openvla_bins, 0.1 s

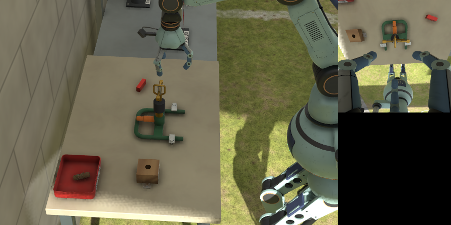R 2 -158 1831, -1 74 68, 60 -54 60, 89, tips 0 -53 146, 46 26 146, -45 27 146. Base. Camera 2265, 1 -73 -68

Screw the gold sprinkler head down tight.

done
